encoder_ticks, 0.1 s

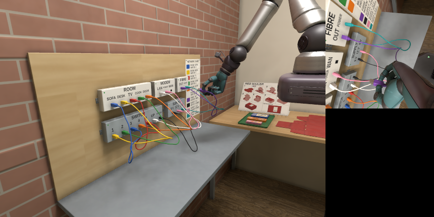R joints 52 39 45 130 24 -6 63, 489 17 1126, 53 73 -43, 15 -58 -80, 2, tips 18 34 107, 18 57 110, 6 45 63, -10 43 56, -22 42 50. Torso joints 908. Base. Camera 56 868 1278, 61 -75 -24, -78 -62 -4
2643,2493,2558,3525,2317,1975,2762,2,18,34,107,18,57,110,6,45,63,-10,43,56,-22,42,50,908,0,0,2048

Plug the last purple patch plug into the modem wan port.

2712,2589,2622,3472,2330,2015,2792,0,22,62,87,25,29,86,6,45,62,-10,43,56,-21,41,51,908,0,0,2048
